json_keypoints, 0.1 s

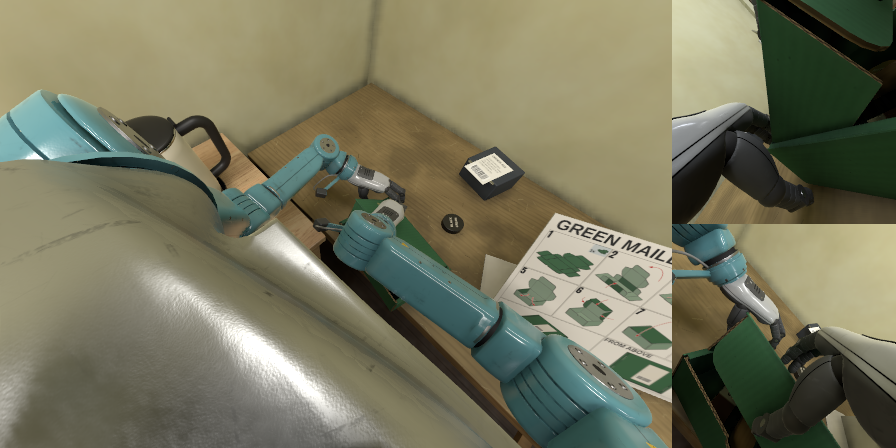R 360 177 131, 13 2 -99, 98 14 13, 74, tips 15 2 124, 21 92 125, 4 89 125. L 471 249 50, 21 -35 -91, -45 79 -41, 64, tips 15 -7 125, 21 -86 125, 4 -87 125. Base. Head 45 60. Camera 82 47 658, 36 36 -86, 71 -71 0
{"right": {"points": [344.8, 175.1, 250.2, 314.0, 170.7, 125.1, 406.5, 183.5, 137.3], "thumb": [15.4, 1.6, 123.8], "index": [21.2, 92.1, 125.0], "middle": [4.0, 89.3, 125.3]}, "left": {"points": [446.1, 291.5, 159.7, 451.5, 282.6, 32.9, 489.9, 215.8, 67.4], "thumb": [15.4, -7.1, 124.7], "index": [21.0, -86.3, 125.2], "middle": [4.3, -86.7, 125.2]}, "base": [0.0, 0.0, 0.000], "head": [0.783, 1.041]}

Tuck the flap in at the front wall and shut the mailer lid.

{"right": {"points": [334.4, 174.4, 231.8, 318.2, 171.8, 106.6, 395.2, 182.5, 121.4], "thumb": [14.4, 9.3, 124.3], "index": [21.2, 88.1, 126.0], "middle": [4.1, 89.4, 125.3]}, "left": {"points": [446.2, 291.7, 159.4, 451.6, 282.8, 32.5, 490.3, 215.7, 67.3], "thumb": [15.5, -7.0, 124.7], "index": [21.0, -87.0, 124.7], "middle": [4.3, -86.6, 125.9]}, "base": [0.0, -0.1, 0.000]}
